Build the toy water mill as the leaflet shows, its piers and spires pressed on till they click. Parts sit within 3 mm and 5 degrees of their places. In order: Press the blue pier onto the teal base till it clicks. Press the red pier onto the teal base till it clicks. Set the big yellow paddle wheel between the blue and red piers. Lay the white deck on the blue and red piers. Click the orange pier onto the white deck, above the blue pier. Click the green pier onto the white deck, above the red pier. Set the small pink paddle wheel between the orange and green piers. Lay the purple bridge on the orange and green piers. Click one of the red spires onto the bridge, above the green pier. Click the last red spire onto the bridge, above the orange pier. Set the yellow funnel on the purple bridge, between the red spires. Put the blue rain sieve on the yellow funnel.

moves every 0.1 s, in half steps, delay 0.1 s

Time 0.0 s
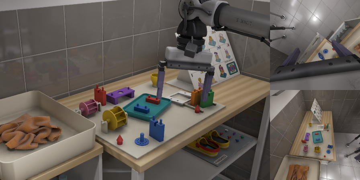C522 R533584444492599490401491493110e609537392

hold
Re496512498
Re489536495
Re483554494
Re482558496
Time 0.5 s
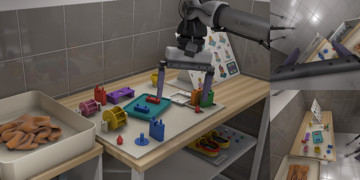C522 R533584444492599490401491493110e607543392

Re486542499
hold
hold
hold
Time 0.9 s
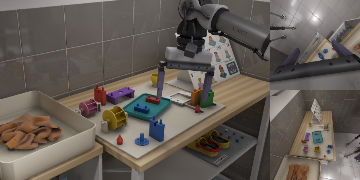C522 R533584444492599490401491493110e605548392

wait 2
B505498500
B516494500
B529489500
B541484500
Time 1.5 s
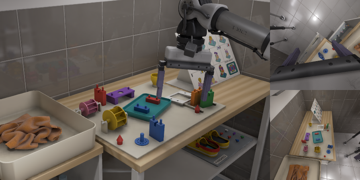C522 R533584447492599491401491493110e604548397

B551480500
B559478500
B563476501
B565475501
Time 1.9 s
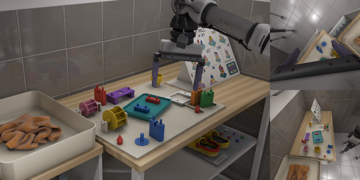C522 R531584466492599491401491493110e602548414

B564475500
B560477500
B553480500
B544483500
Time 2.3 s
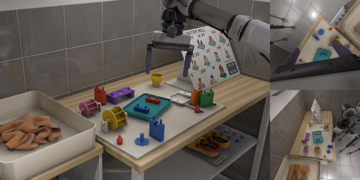C522 R527584493492599490401491493110e599548441

B534487500
B521492500
hold
hold
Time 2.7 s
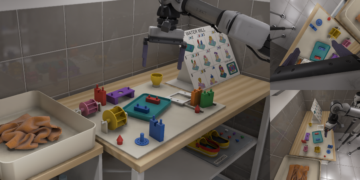C522 R525584509492599490401491493110e597548457

hold
hold
hold
hold
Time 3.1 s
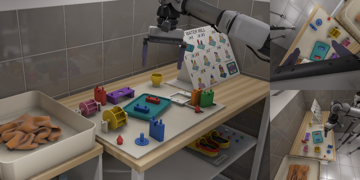C522 R525584509492599490401491493110e597548457

hold
R502510496496506498468e506486499
R503520492490514499500e510472499
R505530485486522497500e508478499
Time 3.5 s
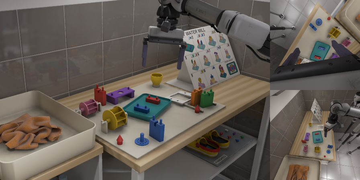C522 R525585508492599489400491496110e598545457

R504534483484528498500
R504540482482530498500
R504540482480530498500
R502538480480530500500
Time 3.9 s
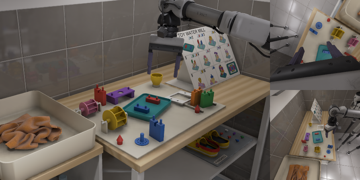C522 R526592505490597479401493516078e599545456

R500536480482530502500e503522492
R498534482482528502500e501536490
R499522490488518501500e501528492
R500508496494508501500e498514498
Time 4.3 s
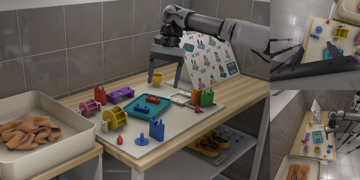C522 R526599501484594469407496536078e599550454

Re500500500
R500500500
hold
hold
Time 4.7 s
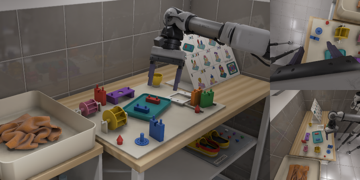C522 R526600501483593468407496537078e599550454

R500500502
R500500504 B500500502
R501500510500502500500 B500499504
R501500514 B500499507
R502500518500504500500 B500499509
R502500520500504500500 B500498511
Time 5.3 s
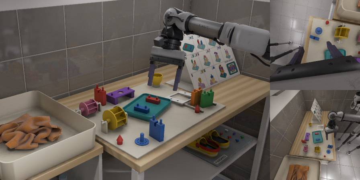C522 R526600501483593468407496537078e599550454

R502500524500506500500 B501498513
R503500530500506500500 B501497515
R504500536500508500500 B501497517
R502500538500508500500 B501497519
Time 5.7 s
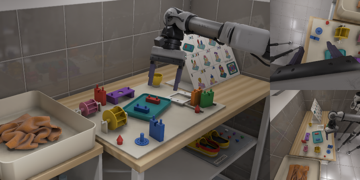C522 R526600501483593468407496537078e598549453

R504498540500508500500 B501497520
R504500542500508500500 B501497521
R504502544500508500500 B501496523
R504500546500510500500 B502496524
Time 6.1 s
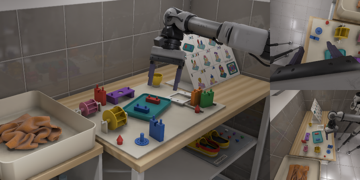C522 R526600501483593468407496537078e597549452

R505500548500510500500 B502496525
R505500550500510500500 B501496525
R505500552500510500500 B501496526
R505500550500510500500 B501496526
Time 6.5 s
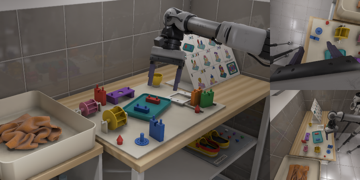C522 R526600501483593468407496537078e595549450

R505500552500510500500 B502496526
R503502550500510500500 B502495526
R503500550502510500500 B502495526
R505500548502510500500 B501496525
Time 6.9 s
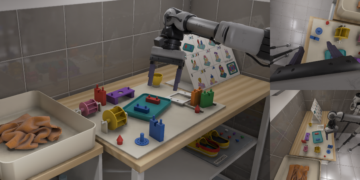C522 R526600501483593467407496537078e593548449

R505500548500510500500 B501497524
R504500544500510500500 B501497523
R504500542500510500500 B501496522
R504500540500508500500 B501496521
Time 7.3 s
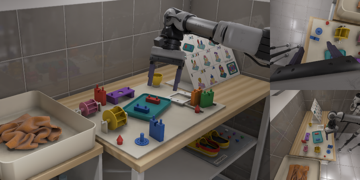C522 R526600500483593468407496537078e591548447

R504500538500508500500 B501497519
R503500534500506500500 B501497517
R501500530500506500500 B501497515
R503500526500504500500 B501498514
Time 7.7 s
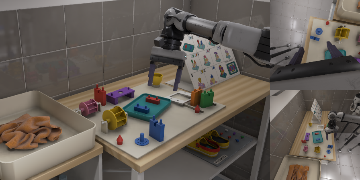C522 R526600501483593468407496537078e590547446

R502500522500504500500 B501498512
R500500516500504500500 B500499509
R499500512e492508503 B500499507
R501500508500502500500 B500499505
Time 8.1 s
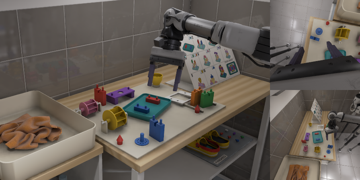C522 R526600500483593468407496537078e589547445

R500500504
hold
hold
hold
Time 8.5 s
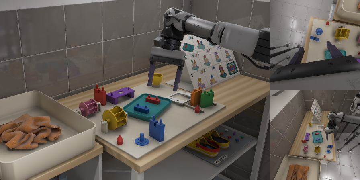C522 R526600500483593468407496537078e589548445

R498500498496506500500e504488500
R498502496492514501500e508476499
R497508492488522503500e512464501
R495512492488526503500e512472499
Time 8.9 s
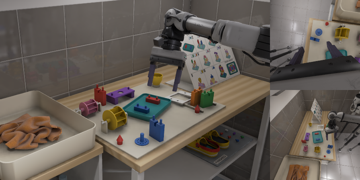C522 R526600500479591465410497544078e590544445

R497518490486528505500
R499522492486530505500
R503526490487530507500
R503528490487528507500
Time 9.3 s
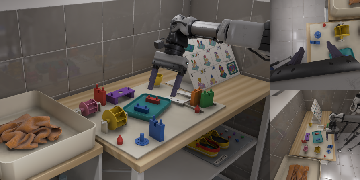C522 R525604498468587462421498562078e593542444

R503532490487528507500
R501536490489528507500
R499542488491524507500
R495546486493518507500
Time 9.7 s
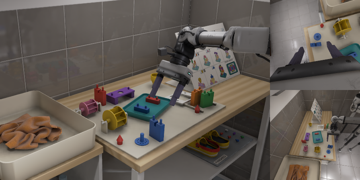C522 R525611496457582462434500575078e596544441

R493542491
R493534493498504500500
R496518496
hold
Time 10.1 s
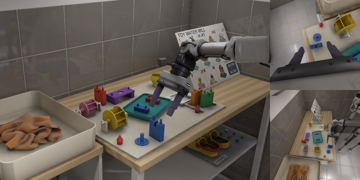C522 R524618494454580463438501578078e596547440

R500500500
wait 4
R493522495
R487546487500502502500
R483562486
R483562486
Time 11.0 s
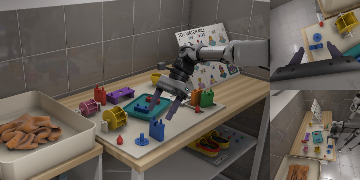C522 R522624493453580463438500579078e595552440

R485556489
R489548489
R493534493
R495520494
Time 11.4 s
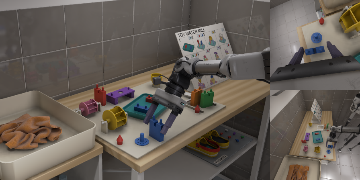C522 R520634491453580463439500579078e594557440

R496508498
hold
R500500500
hold
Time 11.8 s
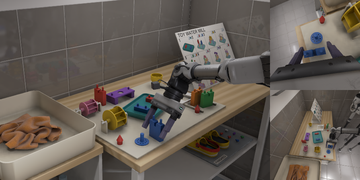C522 R519637490453580463439500579078e594558440

hold
R500500500502500500460
R500500500502500500460
R500500500500500500460
hold
R500500500500500500460
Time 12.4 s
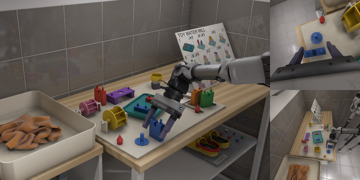C522 R519636490453580464439500579070e594559440

R500500500500500500460
R500500500500500500490
R500500500500500500490
R500500500500500500490
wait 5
R498476504500498500500
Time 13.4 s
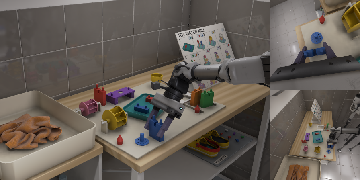C522 R519637490453580464439500579055e594559440

R495452515500496500500
R486444546500490500500
R479456576500484500500
R471464597500476500500e403496580
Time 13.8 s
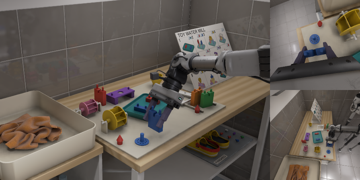C522 R517627498455580461434500575055e587556445

R470468599500472500500
R472466599500470500500
R473468597500472500500e420486602
R475472589500474500500e434462603
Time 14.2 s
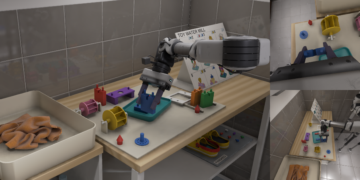C522 R513622515463580454422500562055e573555459

R477482577500478500500e449450597
R487498552500486502500e470472563
R492514525500492502500e483498534
R498516504
